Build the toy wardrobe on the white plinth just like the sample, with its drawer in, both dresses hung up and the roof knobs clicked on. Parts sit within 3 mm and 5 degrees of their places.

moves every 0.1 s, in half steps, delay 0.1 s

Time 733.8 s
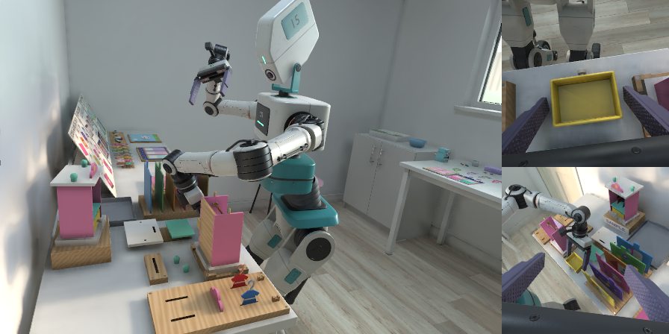C516 R464530573492564424414535538128e462547669 L483630507543588519541500409120e510551448

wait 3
L494478498
L491456495
L491440495
L493428496e498466499
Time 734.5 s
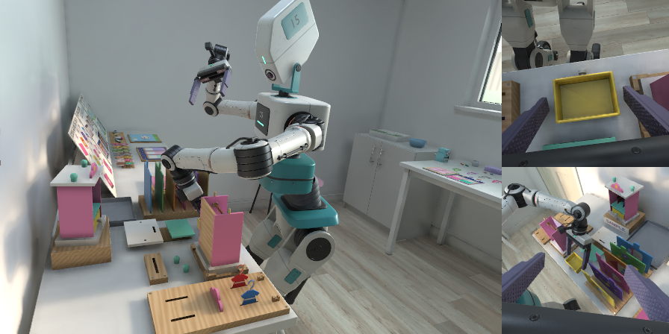C516 R464530573492564424414535538128e462547669 L482627507543588519541500409120e510549447

L493414499e498460499
L497406500e500462500
L500404500e504462498
L500404500e502462501
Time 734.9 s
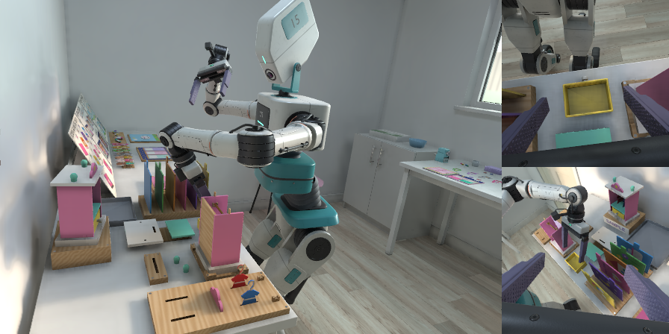C516 R464530573492564424414535538128e462547669 L480607506543588519541500409120e510542447

L500406500e500466503
L500414500e498466506
L500436500
L500456500
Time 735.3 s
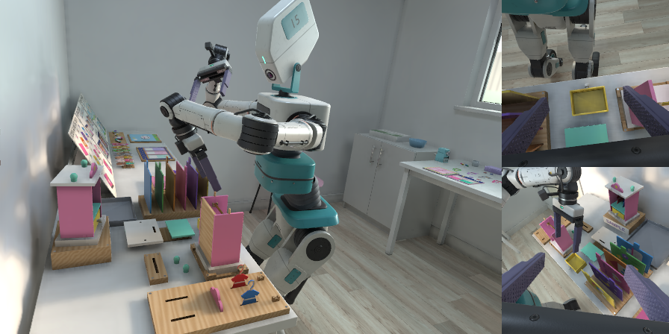C516 R464530573492564424414535538128e462547669 L480586506543588519541500409120e511533447

L500478500
hold
hold
hold
hold
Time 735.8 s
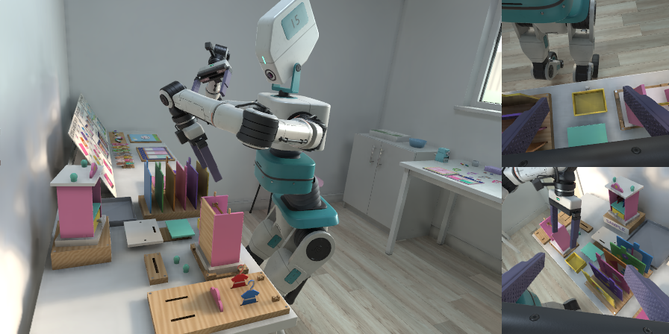C516 R464530573492564424414535538128e462548669 L480581506543588519541500409120e511531448

B497500500
B490500500
B479500500
B468500501
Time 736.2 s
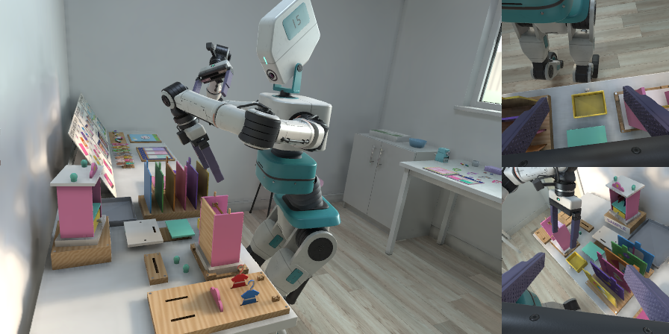C516 R467530574493564424414535538128e464548669 L483581506543588519541500409120e512531448

L504498501 B458500501
B449500500
B443500500
B439500501
